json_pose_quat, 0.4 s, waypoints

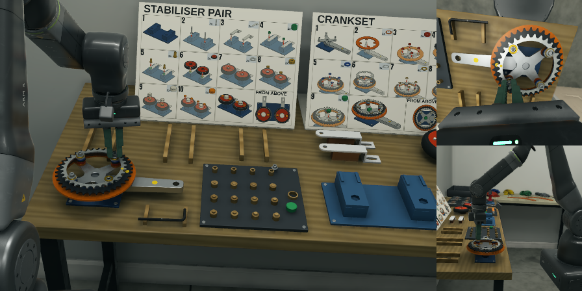R 476 -140 81, 0 0 -100, -7 100 0, 9. Base. Camera -441 -231 737, 81 -11 -57, -10 -99 5
{"arm": {"position": [0.476, -0.140, 0.081], "rotation": [0.000, 0.037, -0.999, -0.001], "gripper": 0.009}, "base": [0.000, 0.000, 0.000]}

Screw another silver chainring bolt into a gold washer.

{"arm": {"rotation": [0.001, 0.037, -0.999, -0.001], "gripper": 0.024}}
